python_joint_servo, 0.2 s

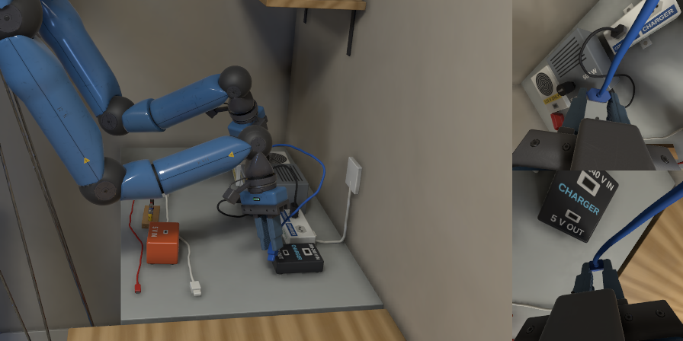R joints -6 19 90 -16 -99 -40, 583 -223 92, 18 -26 -95, 65 -70 31, 19. L joints -27 28 92 -25 -107 -28, 597 57 189, 34 28 -90, -63 -65 -44, 33. Torso joints 705. Base. Camera 274 -1398 782, 20 90 -39, 98 -19 7
right.servo_j([-0.109, 0.328, 1.569, -0.283, -1.729, -0.703])
right.gripper.move(0.019)
left.servo_j([-0.465, 0.480, 1.612, -0.437, -1.873, -0.492])
left.gripper.move(0.033)
torso.move(0.705)
base.move(0.000, 0.000, 0.000)

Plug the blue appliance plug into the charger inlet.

right.servo_j([-0.066, 0.327, 1.588, -0.177, -1.645, -0.564])
right.gripper.move(0.000)
left.servo_j([-0.506, 0.515, 1.552, -0.374, -1.773, -0.239])
left.gripper.move(0.000)
